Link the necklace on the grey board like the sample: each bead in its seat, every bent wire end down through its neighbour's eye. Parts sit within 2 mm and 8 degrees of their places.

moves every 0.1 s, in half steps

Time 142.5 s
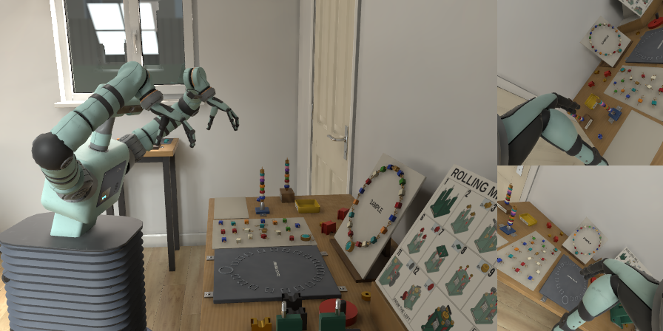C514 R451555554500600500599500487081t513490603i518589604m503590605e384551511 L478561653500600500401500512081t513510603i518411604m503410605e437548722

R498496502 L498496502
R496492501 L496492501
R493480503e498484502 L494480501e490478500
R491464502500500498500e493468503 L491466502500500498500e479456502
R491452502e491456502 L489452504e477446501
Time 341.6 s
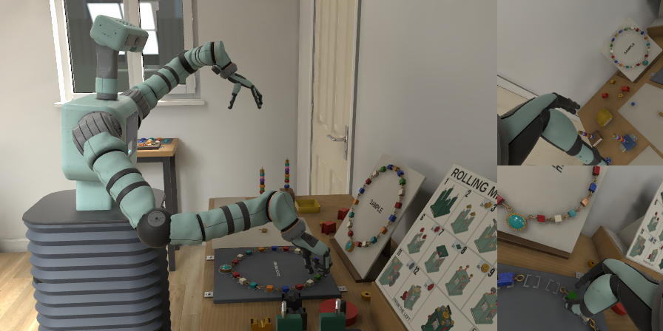C514 R545629507509598515588500452013t513522605i513557605m506537562e449591489 L499539633500600500400500492081t513510603i518411604m503410605e442503698

R496474546498490502500
R496484579495484503500
R496492605495478503500
R495496620496474501500
R493496629494472501500e532504552
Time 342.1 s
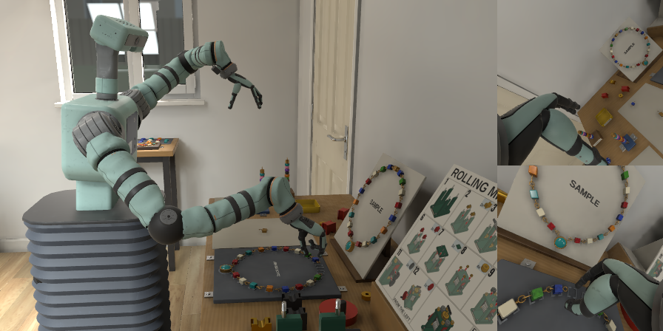C514 R544626530504599513594500467013t513522605i513557605m506537562e454593497 L499539633500600500400500492081t513510603i518411604m503410605e442503698

R493496631494472501500
R493496631493472503500
R492496633493470503500
R493496631494470501500
R493494631494472499500
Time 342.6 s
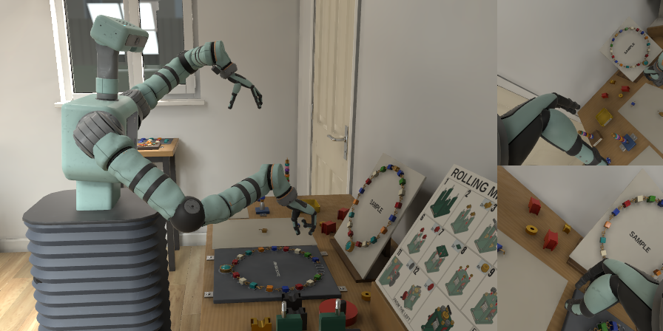C514 R543626567500600506600500494013t513522605i513557605m506537562e463592516 L499539633500600500400500492081t513510603i518411604m503410605e442503698

R493496629494472499500
R493502621496474499500e526474579
R493508609496476499500
R495516583496482499500
R495522552498488500500
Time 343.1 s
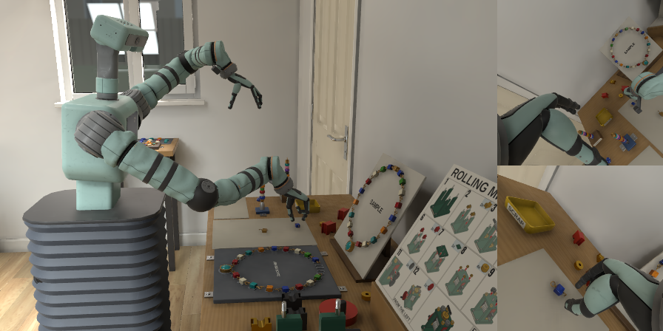C514 R542629598500600500599500517013t513522605i513557605m506537562e469587538 L499539633500600500400500492081t513510603i518411604m503410605e442503698

R497514524500494498500
hold
hold
hold
hold
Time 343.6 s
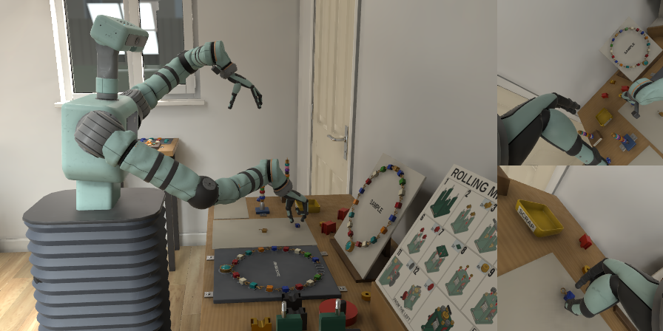C514 R541631601500600500598500520013t513522605i513557605m506537562e469587540 L499539633500600500400500492081t513510603i518411604m503410605e442503698

hold
R496498497
R497498495
hold
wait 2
R498506498
